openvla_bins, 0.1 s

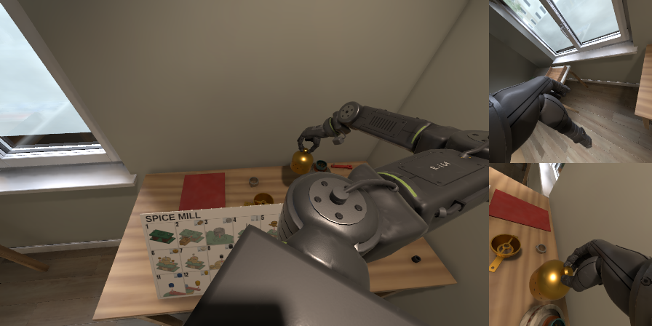R 232 -49 718, -2 69 72, -82 -42 39, 12, tips 13 28 104, 20 53 105, 5 53 104, -8 36 47, -18 35 43. L -469 179 98, 0 70 71, 85 37 -37, 81, tips 13 10 103, 18 -89 104, 3 -90 105, -11 -90 102, -24 -88 86. Base. Head -59 46. Camera 1583, 0 -70 -71

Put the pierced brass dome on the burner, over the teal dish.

145 123 130 129 131 131 0 128 128 128 128 128 128 128 128 128 128 128 128 128 128 128 128 128 128 128 128 128 255 128 128 128 128 128 128 128 128 128 128 128 128 128 128 128 128 128 128 128 128
